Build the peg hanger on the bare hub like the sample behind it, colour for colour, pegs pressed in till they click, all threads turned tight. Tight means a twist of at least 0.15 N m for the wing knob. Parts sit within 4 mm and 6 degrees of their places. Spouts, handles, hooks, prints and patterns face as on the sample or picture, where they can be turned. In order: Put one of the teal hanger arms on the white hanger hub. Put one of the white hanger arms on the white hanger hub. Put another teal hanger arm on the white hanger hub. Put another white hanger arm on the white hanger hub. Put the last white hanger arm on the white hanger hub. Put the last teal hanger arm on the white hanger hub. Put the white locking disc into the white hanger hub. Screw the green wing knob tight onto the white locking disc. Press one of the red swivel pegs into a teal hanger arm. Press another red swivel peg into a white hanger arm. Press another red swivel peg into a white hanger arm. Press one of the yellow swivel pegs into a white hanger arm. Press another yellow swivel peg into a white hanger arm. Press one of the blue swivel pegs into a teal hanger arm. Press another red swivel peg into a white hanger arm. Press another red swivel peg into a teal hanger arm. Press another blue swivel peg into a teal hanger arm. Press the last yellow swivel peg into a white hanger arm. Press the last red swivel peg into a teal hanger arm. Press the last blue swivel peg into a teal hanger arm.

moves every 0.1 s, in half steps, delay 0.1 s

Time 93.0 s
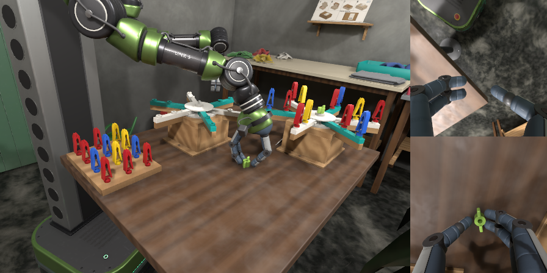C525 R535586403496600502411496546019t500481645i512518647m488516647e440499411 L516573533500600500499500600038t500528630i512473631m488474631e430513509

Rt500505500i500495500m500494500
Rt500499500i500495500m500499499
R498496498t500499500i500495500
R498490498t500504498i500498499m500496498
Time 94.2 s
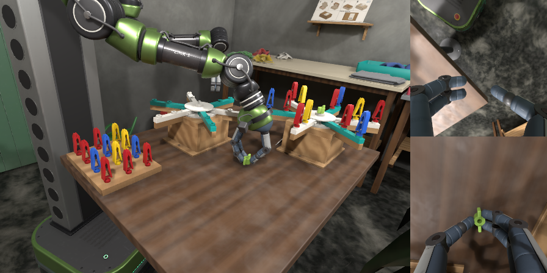C525 R535583403496600502411496546011t500485645i512513646m488512647e439499411 L516573533500600500499500600038t500528630i512473631m488474631e430513509

R498492498t500509497 L498490498
R498480498i500494498e498484500 L498478498e502482500
R496464499m500491497e500466500 L498464500e502466500
R496446499e498450500 L498448500e502450500
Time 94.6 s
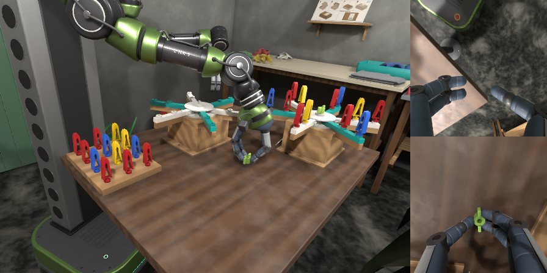C525 R535582403496600502411496546011t500485645i512513646m488512647e439499411 L516571532500600500499500600038t500528630i512473631m488474631e429512509

R496432501e496446501 L498434500e502444500
R498432500t500509496m500490496e498444500 L498432500e502444500
R498436500e500444500 L498436498e502444500
R498440498e500444500 L498440498e502444500
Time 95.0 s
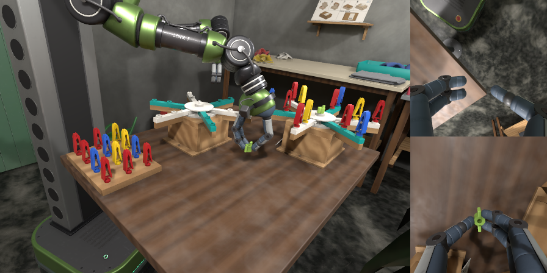C525 R535572403496600501411496546010t500485645i512513646m488512647e438492411 L516561533500600500499500600038t500528630i512473631m488474631e429504509

R498444498t500509497i500493498e502442500 L498444498e502444500
R498444498e502442500 L498444500e502444500
R498444500e502442500 L498444500e502444500
R498442500e502442500 L498442500e502444500
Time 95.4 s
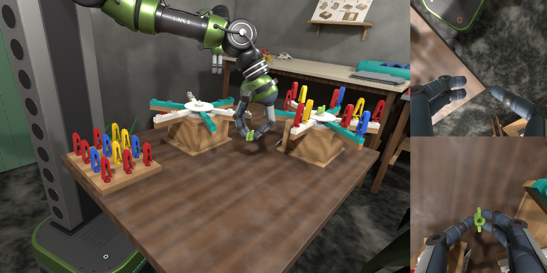C525 R535564403496600502411496546011t500485645i512513646m488512647e438483411 L516553533500600500499500600038t500528630i512473631m488474631e429496509

R498442500e502442500 L498444498e502444500
R498442500e502442500 L498442498e502444500
R498442498e502442500 L498442498e502444500
R498444498e502442500 L498442500e502444500
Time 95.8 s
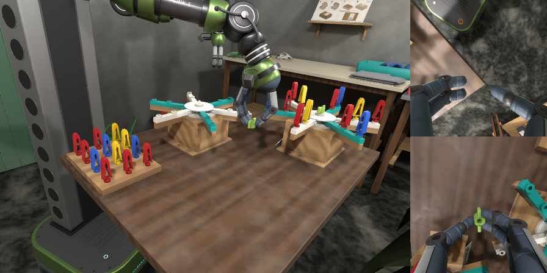C525 R535555403496600502411496546011t500485645i512513647m488512647e438474411 L516544533500600500499500600038t500528630i512473631m488474631e430487509

R498446498e502442500 L496446501e502444500
R498456500e506440499 L496456501e502444500
R498470500e506454499 L496472499e502458500
hold
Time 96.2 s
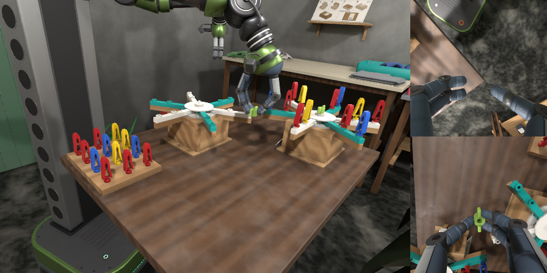C525 R535547403497600502411496546011t500485645i512513647m488512647e438466411 L516536533500600500499500600038t500528630i512473631m488474631e429479509

hold
hold
hold
R494476501500502500500t500510496i500493497m500489495 L498496500
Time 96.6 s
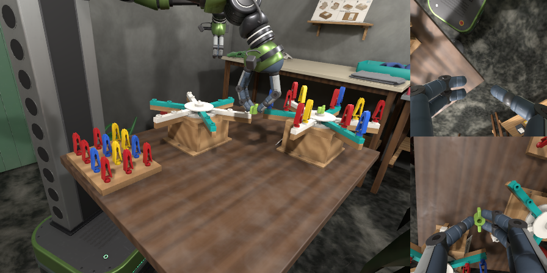C525 R535546403496600502411496546011t500485645i512513647m488512647e439462411 L516536533500600500499500600038t500528630i512473631m488474631e429475509

R489456506500506500500
R473446524500518498500
R455452545500530500500
R438472561500542500500
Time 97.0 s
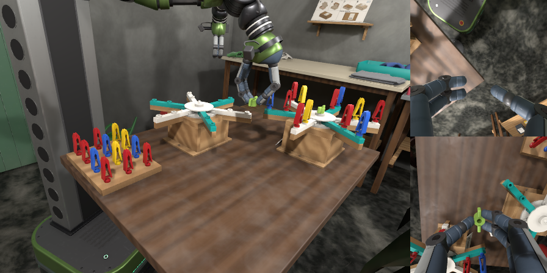C525 R533541405497600502414497550010t500485645i512512646m488511646e436464411 L516535533500600500499500600038t500528630i512473631m488474631e429475509

R428490571500548500500
R422504575500552500500
R423510576500554500500
R423512576500556500500
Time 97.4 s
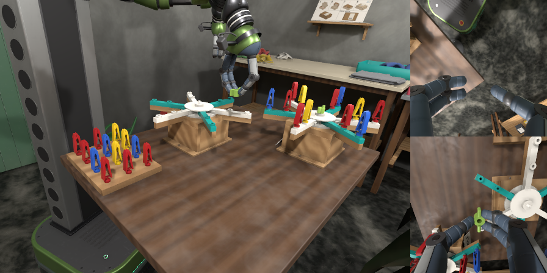C525 R522539416498600503429497570010t500485645i512512646m488511646e427468415 L515535533500600500499500600038t500528630i512473631m488474631e429475509

R423514578500556500500
R421514577500554500500
R423514578500554500500
R424518574500552500500
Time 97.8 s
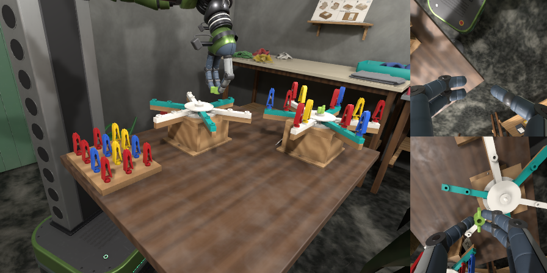C525 R511541428499600503453497588010t500485645i512512646m488511646e421470419 L516535533500600500499500600038t500528630i512473631m488474631e430475509

R430524571500550500500
R444534553500538500500
R463540535500524502500
R479532517500512502500
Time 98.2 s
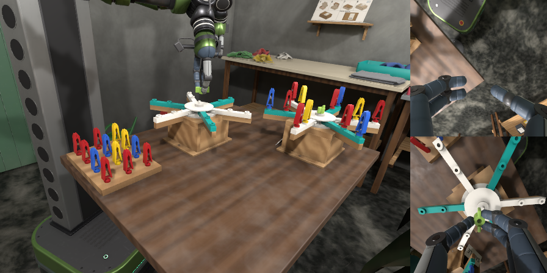C525 R501546438500600503476497597010t500485645i512512646m488511646e418471422 L516535533500600500499500600038t500528630i512473631m488474631e430475509

R491520506
hold
L498498498
hold
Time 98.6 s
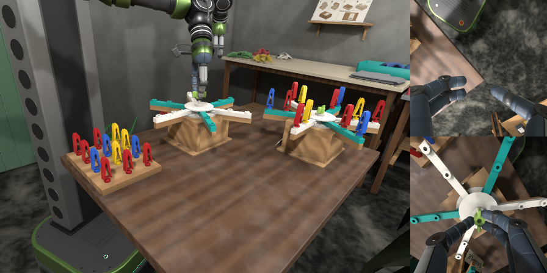C525 R499549440499600503479497598010t500485645i512512646m488511646e419471423 L516535533500600500499500600038t500528630i512473631m488474631e430475509

hold
R498506500502500502500
R500512498
R500516498
R500516498
R498512498
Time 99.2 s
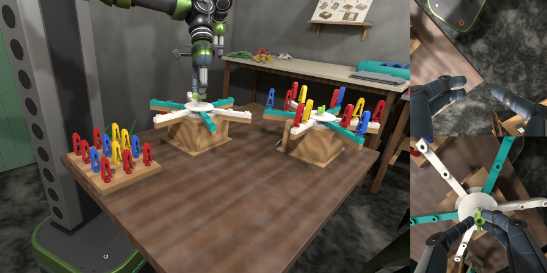C525 R500551440498600504479496598010t500485645i512512646m488511646e420471423 L516535533500600500499500600038t500528630i512473631m488474631e430475509

hold
R498502498
hold
hold
